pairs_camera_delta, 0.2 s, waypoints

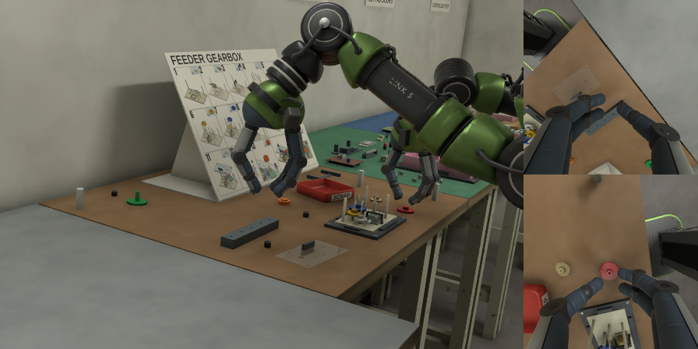R 284 38 1380, -5 97 24, 77 19 -61, 20, tips 0 -19 145, 12 18 147, -12 18 147. L 8 14 1050, -9 97 25, -97 -2 -25, 16, tips 0 17 145, 12 -16 147, -12 -16 147. Base. Camera 391, 9 -96 -25

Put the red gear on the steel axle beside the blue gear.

R: position x=-2 y=+16 z=+3 rotation rx=+0.0 ry=+0.0 rz=+0.1 grip=-1 thumb thumb_x=+0 thumb_y=+0 thumb_z=+0 index index_x=+0 index_y=+0 index_z=+0 middle middle_x=+0 middle_y=+0 middle_z=+0 | L: grip=+1 thumb thumb_x=+0 thumb_y=+0 thumb_z=+0 index index_x=+0 index_y=+0 index_z=+0 middle middle_x=+0 middle_y=+0 middle_z=+0 | base forward=+0 left=+0 turn_left=+0.0
